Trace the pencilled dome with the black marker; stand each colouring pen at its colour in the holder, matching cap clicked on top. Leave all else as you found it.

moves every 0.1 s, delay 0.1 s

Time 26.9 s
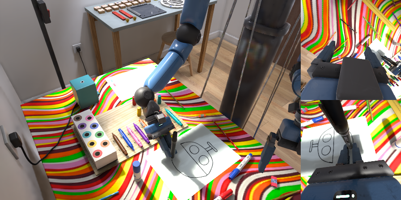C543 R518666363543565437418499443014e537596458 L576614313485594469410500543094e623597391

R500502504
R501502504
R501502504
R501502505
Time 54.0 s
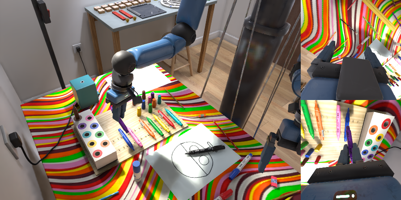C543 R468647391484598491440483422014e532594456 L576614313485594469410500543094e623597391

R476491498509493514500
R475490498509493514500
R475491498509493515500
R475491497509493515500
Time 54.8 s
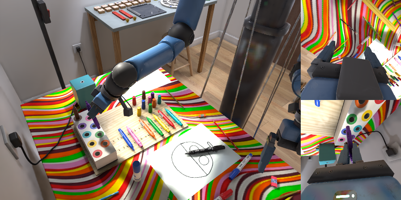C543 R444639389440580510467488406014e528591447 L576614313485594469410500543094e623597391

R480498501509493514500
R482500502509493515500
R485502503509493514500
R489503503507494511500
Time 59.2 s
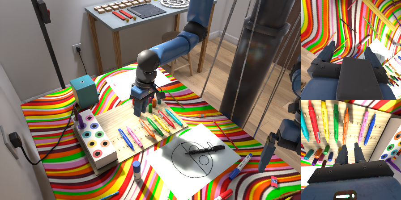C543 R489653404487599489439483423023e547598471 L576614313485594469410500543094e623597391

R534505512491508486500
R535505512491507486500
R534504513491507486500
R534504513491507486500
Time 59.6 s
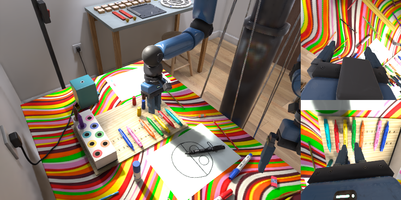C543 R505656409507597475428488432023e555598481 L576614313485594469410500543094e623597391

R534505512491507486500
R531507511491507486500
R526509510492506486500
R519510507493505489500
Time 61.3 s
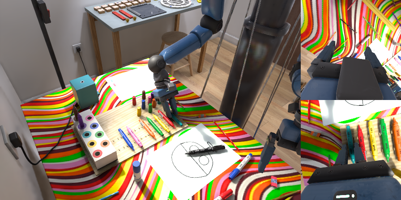C543 R523670416530584455416500445023e567596488 L576614313485594469410500543094e623597391

R500501500500500500477
hold
hold
hold
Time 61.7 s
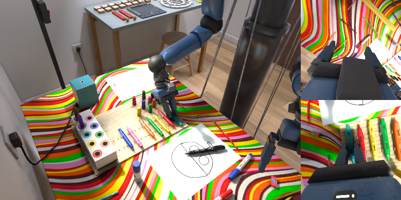C543 R523670416530584454416500445017e567596488 L576614314485594469410500543094e623597391

hold
hold
R501496501501500501500
R500491500501499502500
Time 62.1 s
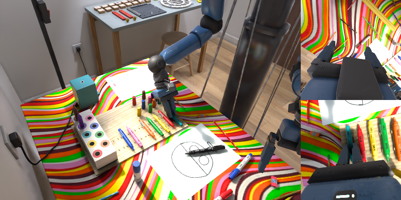C543 R523670416530584455416500445014e567596488 L576614313485594469410500543094e623597391

R495484497503498505500
R489479494505496508500
R481478490506494511500
R475479486507493513500
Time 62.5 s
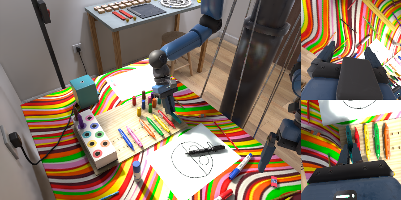C543 R520663415523589461419495441014e566596489 L576614314485594469410500543094e623597391

R473481486509492515500
R472481486509492515500
R472481486508492515500
R471481485508492515500
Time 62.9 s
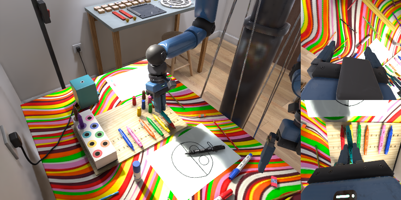C543 R507654408507596475429487431014e558598484 L576614313485594469410500543094e623597391

R469484484509492515500
R465487482509492515500
R462489481508492516500
R461491480508492516500
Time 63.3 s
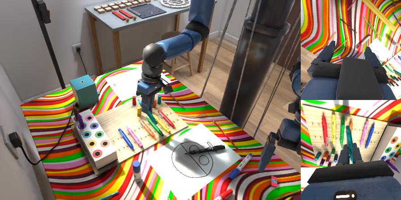C543 R493647401486598487442482421014e549598474 L576614314485594469410500543094e623597391

R461491480509492515500
R461491481509493515500
R461491481508493516500
R461490481508492516500
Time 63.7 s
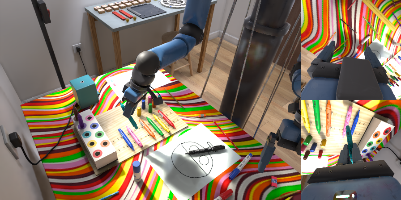C543 R475644392465594498456481412014e541597461 L576614313485594469410500543094e623597391

R461490481508492515500
R461490480508492515500
R461491481508492515500
R463492483508492515500
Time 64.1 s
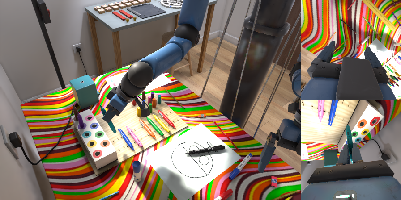C543 R458639384444583504471485405014e534593450 L576614313485594469410500543094e623597391

R468495488508492516500
R475498494508492516500
R481501499508492515500
R484503502508492514500
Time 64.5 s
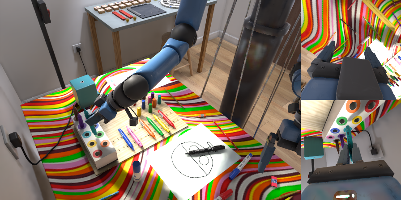C543 R444638379426567506486493401014e530590443 L576614313485594469410500543094e623597391

R488503502506494511500
R492502502504496508500
R496500501
hold
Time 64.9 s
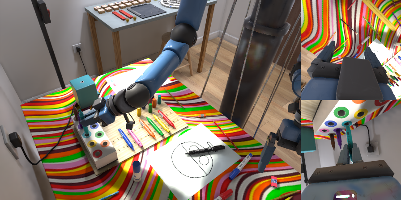C543 R440639380416555505494500400014e530590443 L576614313485594469410500543094e623597391

R500500500
R500500500
R500500500
R499504501
R499509501
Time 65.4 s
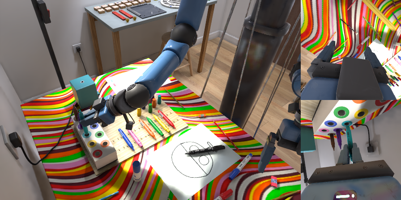C543 R439639380416555505494500400014e530590443 L576614313485594469410500543094e623597391

R499512501
R500515500
R500517500
R501518500
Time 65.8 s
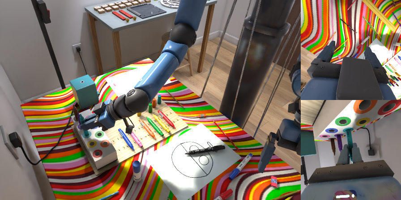C543 R439645380416555505494500400014e529589442 L576614313485594469410500543094e623597391

R500518500
R500517500500500500512
R500511500
R501505500
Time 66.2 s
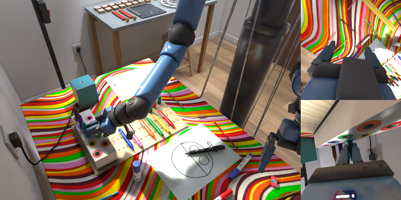C543 R439652380416554505494500400014e527587439 L576614313485594469410500543094e623597391

hold
hold
hold
hold
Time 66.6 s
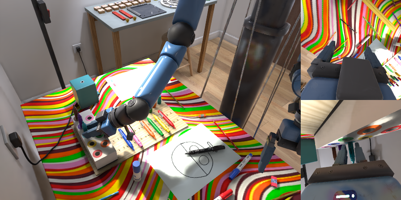C543 R439653380416554505494500400026e527587438 L576614313485594469410500543094e623597391

hold
hold
hold
R505497500499500499500
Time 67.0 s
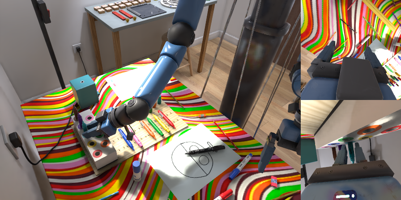C543 R439654380416555505494500400026e527587438 L576614313485594469410500543094e623597391

R511493500499501498497
R518489499497503494500
R522486498494505491500
R522488499493506488500
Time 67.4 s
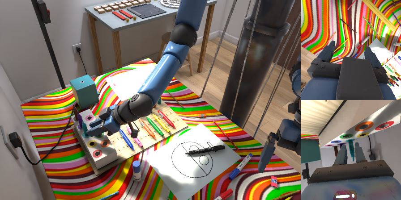C543 R445650380420560505491497400026e530589441 L576614313485594469410500543094e623597391

R519493501493507486500
R516499502492508485500
R514504504492508485500
R513505504492508485500
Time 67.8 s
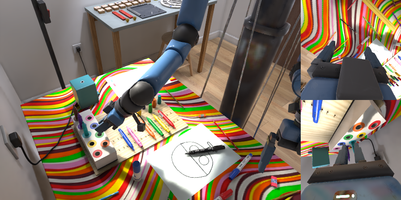C543 R453648380435576505479488403023e532591445 L576614313485594469410500543094e623597391

R513505504491508485500
R514505504491508485500
R514505505492508485500
R513505504492508485500
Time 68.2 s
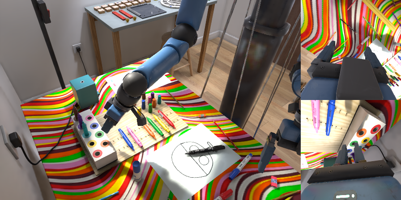C543 R459650382454589500464482409023e531592447 L576614313485594469410500543094e623597391

R513505504492508485500
R513505504492508485500
R513505504491508485500
R513504505491507485500
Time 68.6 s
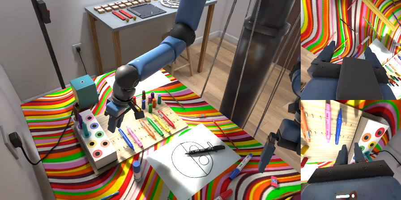C543 R464652383473596494450481415023e530592450 L576614313485594469410500543094e623597391

R513504505492507485500
R512504504492508485500
R512505504492508485500
R513505504491508485500
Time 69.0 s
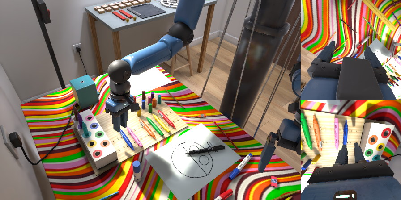C543 R471654385496598481435483426023e529593453 L576614313485594469410500543094e623597391

R513505504491508485500
R512504505492507485500
R512504505492507485500
R512507505492508485500
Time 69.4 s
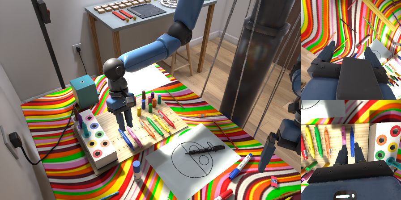C543 R476657387515593468424490436023e528594457 L576614313485594469410500543094e623597391

R512509505492507486500
R510509503493506489500
R507508502495504493500
R503504501498502496500
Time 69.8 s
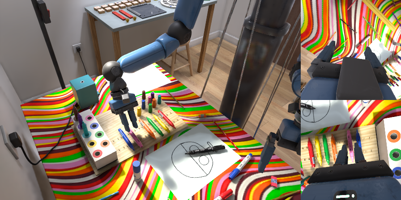C543 R481660389528585455417499445023e528594460 L576614313485594469410500543094e623597391

hold
R500500500
hold
R500501500
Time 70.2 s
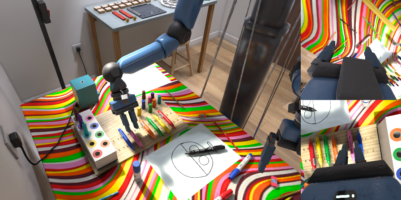C543 R481661389530584454416500446023e528594460 L576614313485594469410500543094e623597391

R500507501
R500515501
R500519501
R500517501
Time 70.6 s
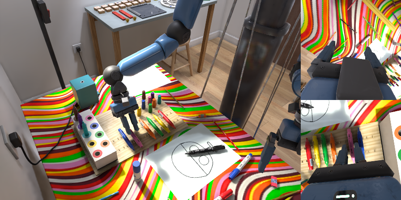C543 R481666389530584454416500446023e527594460 L576614313485594469410500543094e623597391

R500511500
R500505500
hold
R500500500
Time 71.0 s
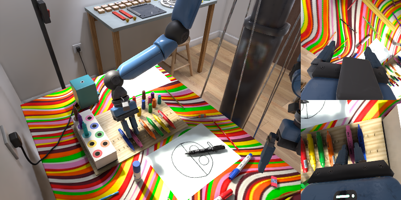C543 R481670389530584455416500445023e526593459 L576614313485594469410500543094e623597391

R500500500500500500477
hold
hold
hold
hold
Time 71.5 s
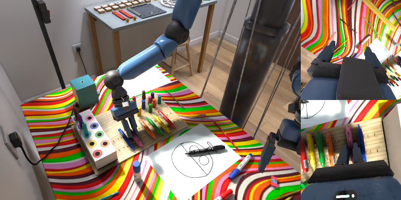C543 R481670389530584454416500446015e526593459 L576614313485594469410500543094e623597391

hold
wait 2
R501496500500500501500
R501491501501500502500
R498485501503498504500
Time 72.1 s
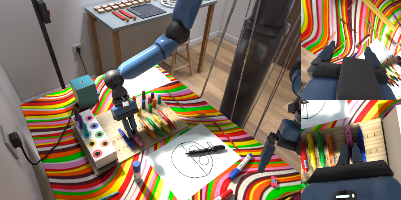C543 R481669389529584455416499446014e526594459 L576614313485594469410500543094e623597391

R495480501506497506500
R492479501508496509500
R489480502509495512500
R487480503510495513500
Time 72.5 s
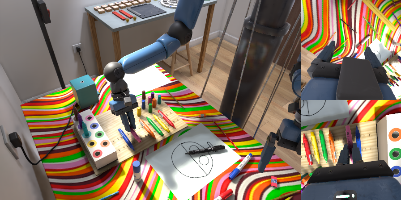C543 R479662390523590463418496442014e529594459 L576614314485594469410500543094e623597391

R486480503511495514500
R486481503511494514500
R486481503511495513500
R485484503511495513500
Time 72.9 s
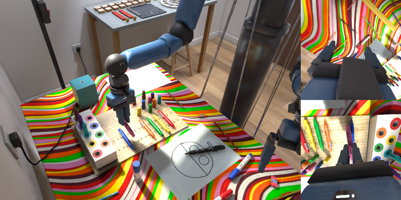C543 R473652391503598481426490434014e530594457 L576614313485594469410500543094e623597391

R484488504511495513500
R482490504511494514500
R481490504511494514500
R481491505511495513500
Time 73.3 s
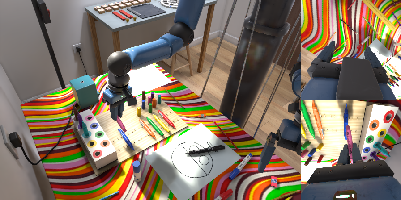C543 R465647393484599497434487426014e529593454 L576614313485594469410500543094e623597391

R481491505510495513500
R481490504510495514500
R481490505511495514500
R480491505511494514500
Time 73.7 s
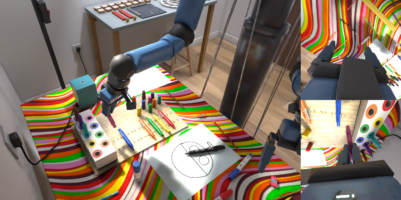C543 R457643395464593511443487419014e529592450 L576614313485594469410500543094e623597391

R480491505511494514500
R481491505511495513500
R481492505510495513500
R482495505510495514500
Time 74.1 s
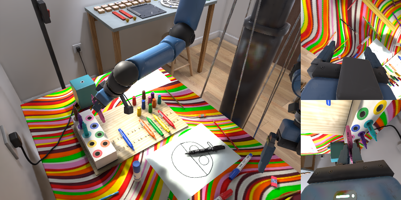C543 R449639397447582521451491413014e529591448 L576614313485594469410500543094e623597391

R483498506511495514500
R484500506511495513500
R485502506510495513500
R489502505507495510500
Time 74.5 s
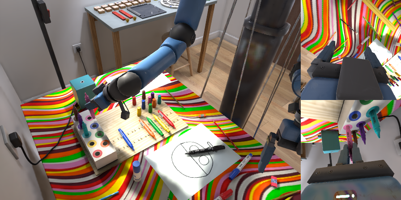C543 R440638400428563529460497408014e529591447 L576614313485594469410500543094e623597391

R493501503505497506500
R497500502503499503500
hold
hold
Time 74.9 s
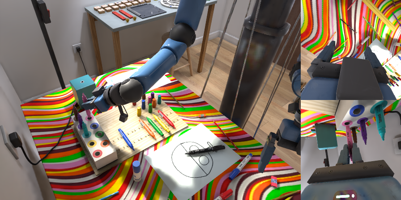C543 R438639401422555530464500407014e529591447 L576614313485594469410500543094e623597391

hold
hold
hold
R499500501
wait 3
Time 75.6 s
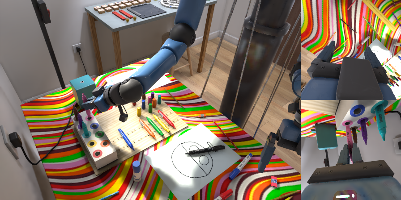C543 R437639401422555530464500407014e529591447 L576614313485594469410500543094e623597391

R500503500500500501500
R500508500
R500512500
R500515500
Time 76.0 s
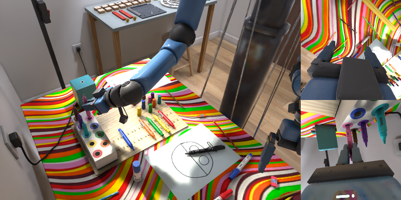C543 R437641401421554530464500407014e529591447 L576614313485594469410500543094e623597391

R500517501
R500518501
R500518500
R500517500499500500512
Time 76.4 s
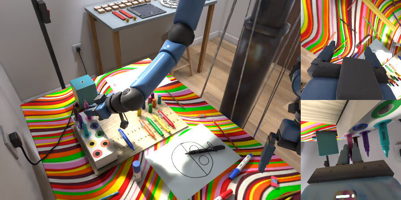C543 R437649401421554530464500407014e528590445 L576614313485594469410500543094e623597391

R500511500
R500505500
hold
hold
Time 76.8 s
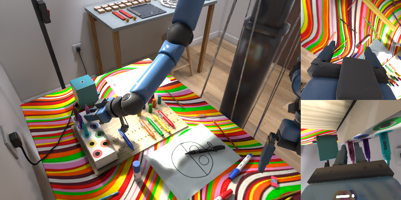C543 R437653401421554530464499407026e526589443 L576614313485594469410500543094e623597391

R501500500
hold
hold
hold
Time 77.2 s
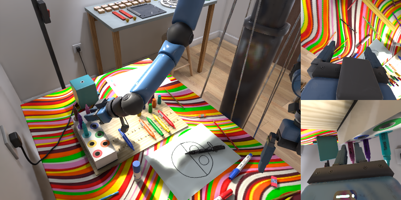C543 R437653401421554530464499407026e526589443 L576614313485594469410500543094e623597391

R505496498500500499500
R511492496499501498497
R518488493495503495500
R524486492492504491500
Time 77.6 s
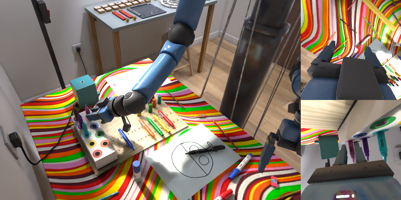C543 R441651400423557530463499407026e528589444 L576614313485594469410500543094e623597391

R527489495491505488500
R529496499490506486500
R531502502489507485500
R532506504488507485500
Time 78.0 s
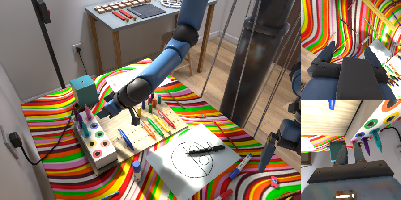C543 R453648398438574526455493411023e532592449 L576614313485594469410500543094e623597391

R532507505488507485500
R531506506489507486500
R531506506489507486500
R532507505489506485500
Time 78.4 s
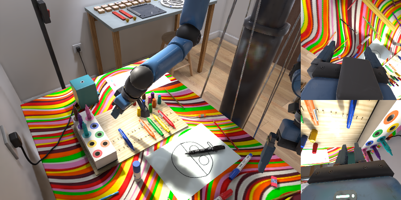C543 R467650400458589516444488418023e537595456 L576614313485594469410500543094e623597391

R532507505489506485500
R531506506489507486500
R531506506489507486500
R531506505489506485500
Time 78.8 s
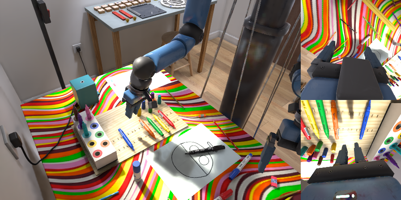C543 R481653402479598503433488426023e541597463 L576614313485594469410500543094e623597391

R531506505489506485500
R531506505489507486500
R531506506488507486500
R530505506488506486500
